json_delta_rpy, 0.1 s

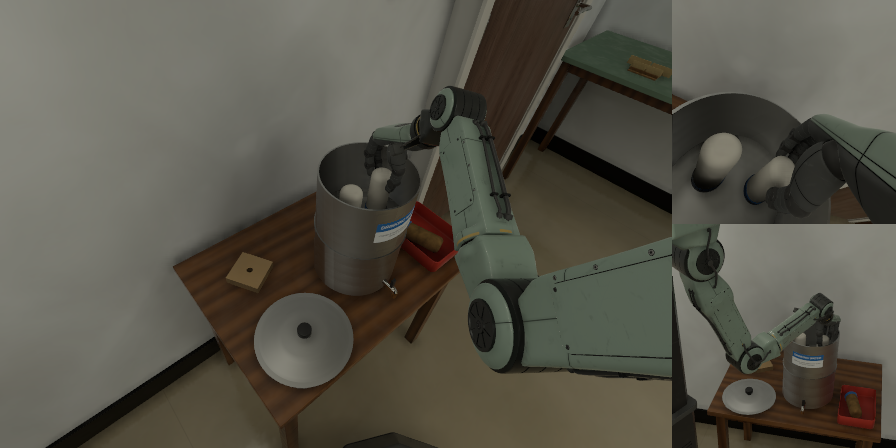R 670 -39 912, 0 1 -100, 98 22 0, 44, tips 21 24 149, 32 87 151, 8 88 150, -13 51 68. Base. Camera 101 247 1434, 64 -21 -74, -23 -97 7

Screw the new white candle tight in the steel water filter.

{"arm": {"rotation": {"roll": 0.0, "pitch": -0.1, "yaw": 4.8}, "grip": 0.39, "thumb": {"thumb_x": 0.4, "thumb_y": -1.4, "thumb_z": 0.1}, "index": {"index_x": 0.1, "index_y": 1.2, "index_z": 0.1}, "middle": {"middle_x": 0.0, "middle_y": 1.6, "middle_z": 0.0}}}
